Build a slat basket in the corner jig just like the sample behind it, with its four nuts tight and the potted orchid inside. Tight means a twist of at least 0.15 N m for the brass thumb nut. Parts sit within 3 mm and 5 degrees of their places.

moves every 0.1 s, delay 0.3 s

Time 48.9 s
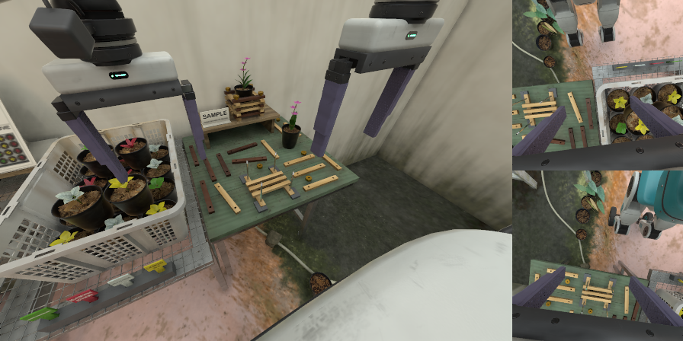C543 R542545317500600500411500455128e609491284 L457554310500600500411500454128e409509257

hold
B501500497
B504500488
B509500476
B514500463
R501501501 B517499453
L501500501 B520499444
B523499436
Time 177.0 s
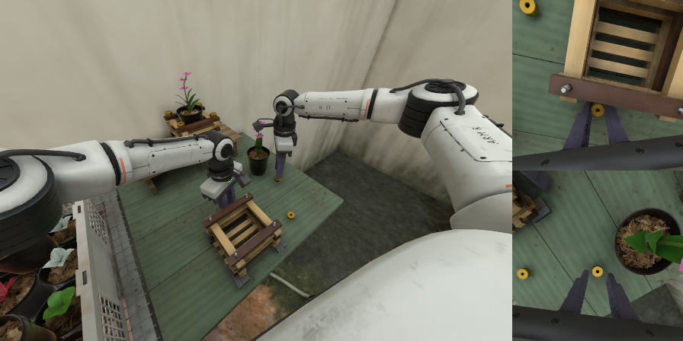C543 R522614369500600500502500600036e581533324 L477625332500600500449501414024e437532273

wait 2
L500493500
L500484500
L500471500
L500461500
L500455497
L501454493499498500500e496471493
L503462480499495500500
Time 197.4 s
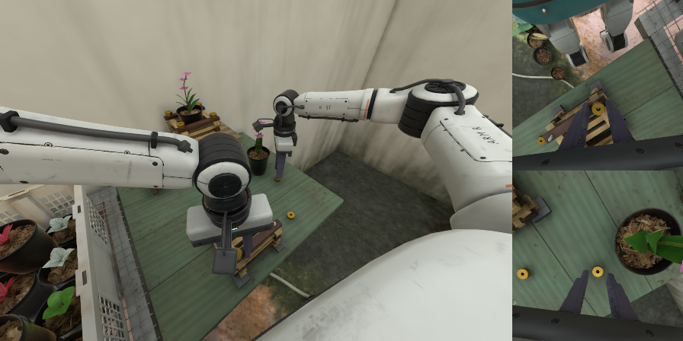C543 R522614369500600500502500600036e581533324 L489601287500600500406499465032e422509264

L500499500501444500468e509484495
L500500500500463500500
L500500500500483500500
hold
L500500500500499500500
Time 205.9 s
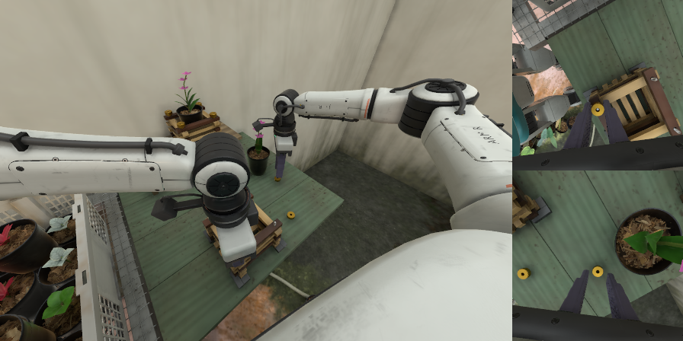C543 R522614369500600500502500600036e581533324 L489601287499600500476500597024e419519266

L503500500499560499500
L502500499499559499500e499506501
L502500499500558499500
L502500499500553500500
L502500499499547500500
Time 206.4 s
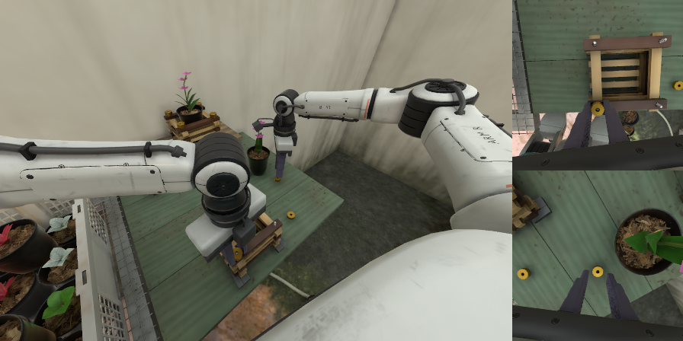C543 R522614369500600500502500600036e581533324 L489600287499600500577501564024e418524267

L501500500499542500500
L502500500500539499500e500501500
L502500500500536499500
L502500500500534500500
L502500499500532500500
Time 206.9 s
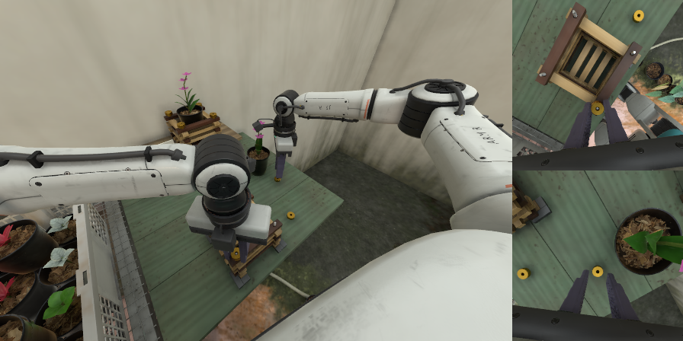C543 R522614369500600500502500600036e581533324 L489601287499600499597501476024e418527267

L502500499499528500500
L501500499499516499500
L501500499500506499500
L500500499500502500500
hold
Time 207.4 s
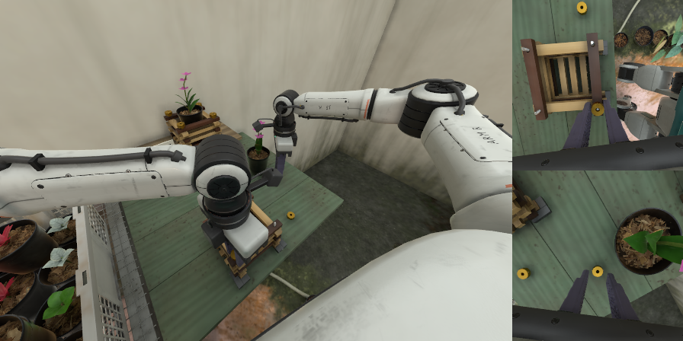C543 R522614369500600500502500600036e581533324 L489601287499600500566501425024e418529267

L500500499500501500515
L500500499500501500511
hold
hold
hold
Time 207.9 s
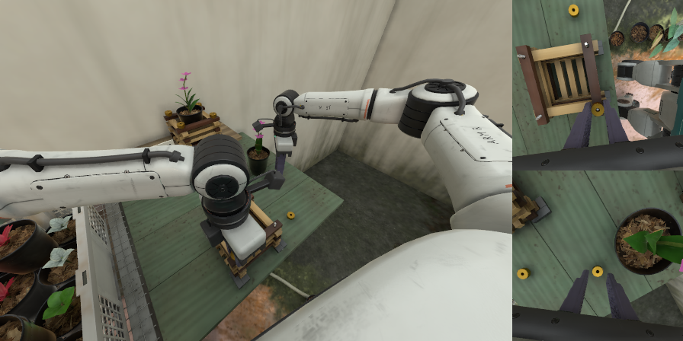C543 R522614369500600500502500600036e581533324 L489601287500600500562500422023e417529267

hold
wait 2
L500492500
L499483500500499500500
L492475497500493500500
L485472493500488500500e487481490
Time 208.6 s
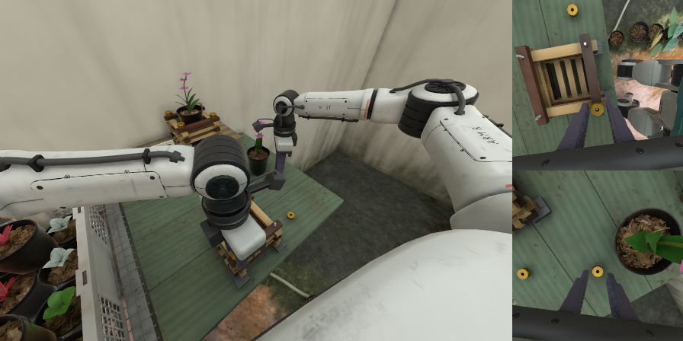C543 R522614369500600500502500600036e581533324 L489601287500600500561500421034e417529267

L480476490500485500500
L477482488499482500500
L476486488499481500500
L476486488500482501500
L476486488500482501500
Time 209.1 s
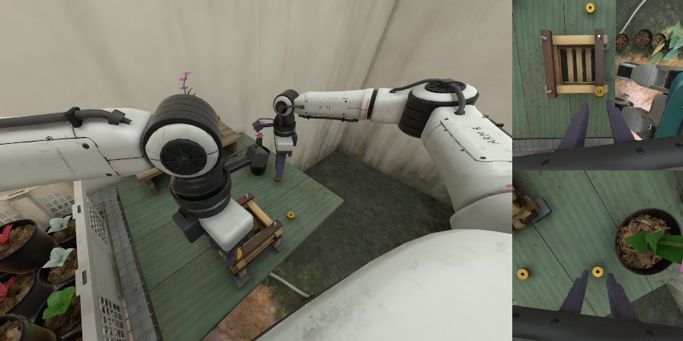C543 R522614369500600500502500600036e581533324 L482588283500600500575500434034e412521263

L476485488499482500500
L476485489499482500500e480489479
L477486488500482500500
L477486488500482501500
L476486488499482501500
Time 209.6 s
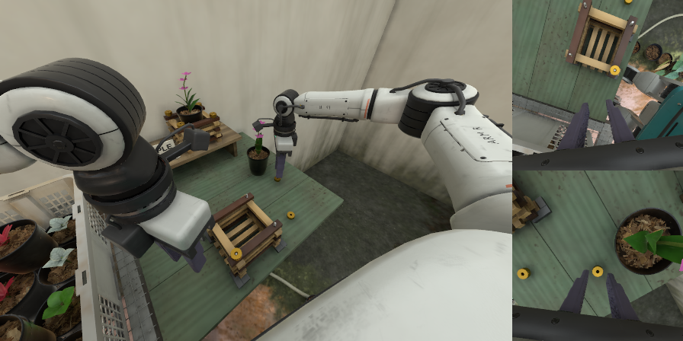C543 R522614369500600500502500600036e581533324 L469580277500600500593500464034e399517253

L476485489499481500500
L477485488500481500500
L477486488500483501500
L479487489499484500500e489493476
L484490492499487500500
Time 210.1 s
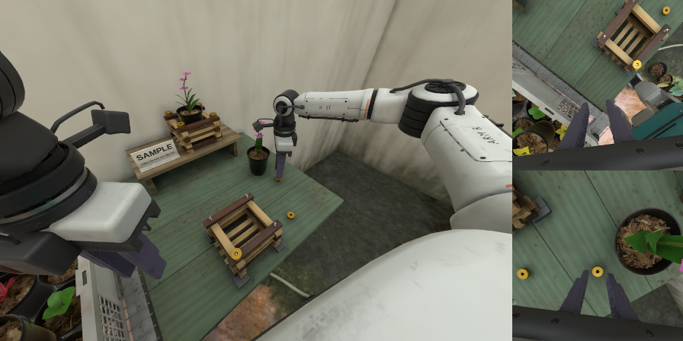C543 R522614369500600500502500600036e581533324 L456572270500600500600500499034e389513240

L489494495500492501500
L495497498500497501500
hold
L500500500
hold
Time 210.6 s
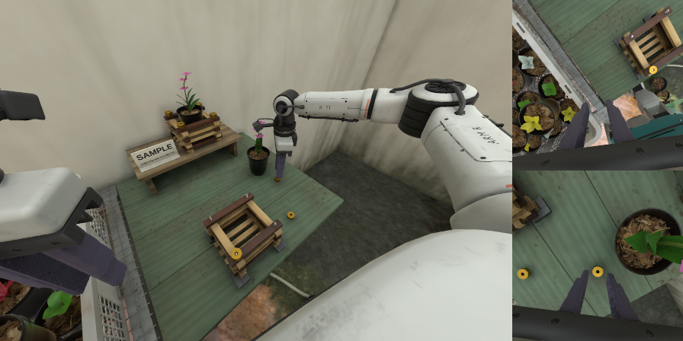C543 R522614369500600500502500600036e581533324 L447566266500600500597500522034e383510229

R500501500
R499505500
R499511500
R499517500
R499521501500499501500e497505501
R499518500
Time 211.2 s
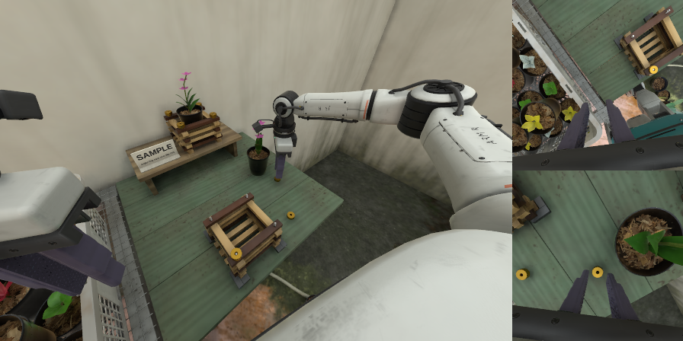C543 R522616369500600500502500600036e581533324 L447566266500600500597500522034e383510229

R499512500500500500464
R500506500
hold
hold
hold
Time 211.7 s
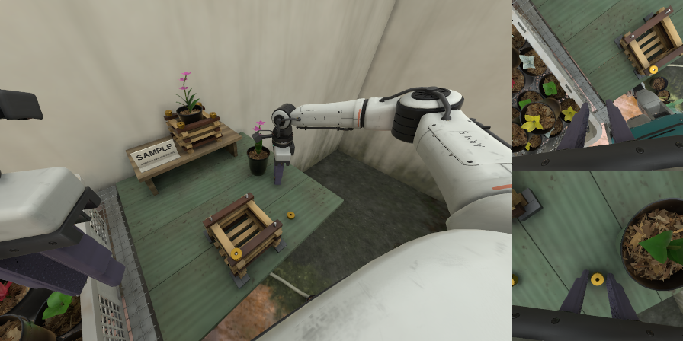C543 R521624369500600500501500600036e579536325 L447566266500600500597500522034e383510229

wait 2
R500492500
R501483499500498500500
R502474490500490500500
R505470478500480500500
R508475467500469500500
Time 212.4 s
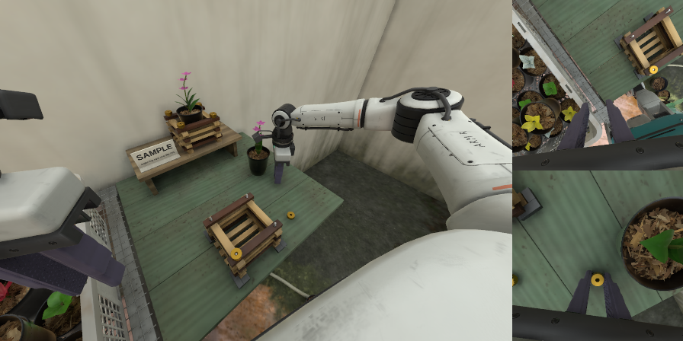C543 R522623369500600500501500600023e579536325 L447566266500600500597500522034e383510229

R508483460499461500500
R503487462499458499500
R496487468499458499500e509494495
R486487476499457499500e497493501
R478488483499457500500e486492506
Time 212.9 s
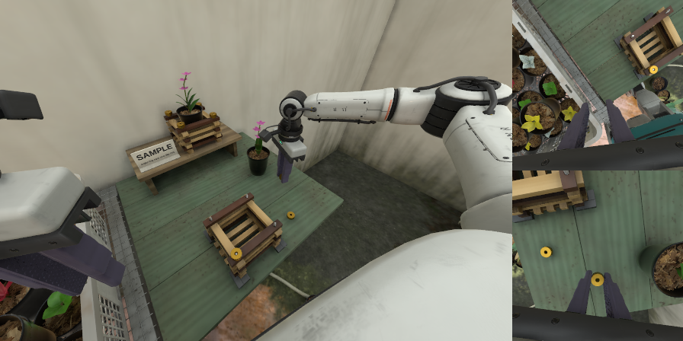C543 R524610356499600501458499591023e590531320 L447566266500600500597500522034e383510229

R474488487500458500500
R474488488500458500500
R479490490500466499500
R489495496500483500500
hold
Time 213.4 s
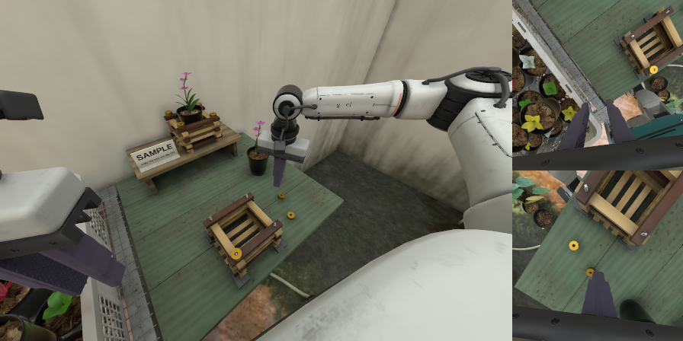C543 R516603343499600501405499532000e588527321 L447566266500600500597500522034e383510229

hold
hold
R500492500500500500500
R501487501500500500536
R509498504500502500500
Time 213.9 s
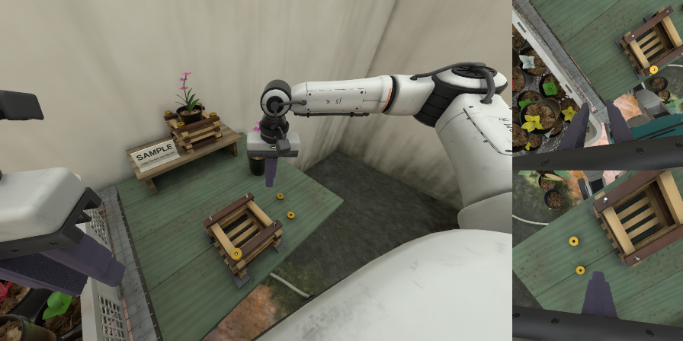C543 R511601341499600501400499501000e584527323 L447566266500600500597500522034e383510229

R517515508500504500500
R522531509499505500500
R521538510499505499500
R516531508500504499500
R510520504
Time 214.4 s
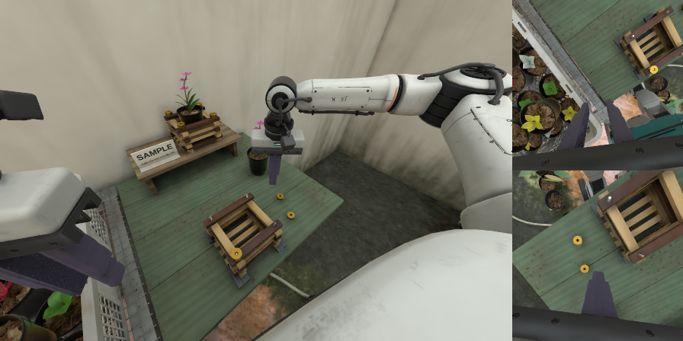C543 R514601343499600501400499504000e587527322 L447566266500600500597500522034e383510229

R505509502
hold
R500500500
R500500500
R500501500
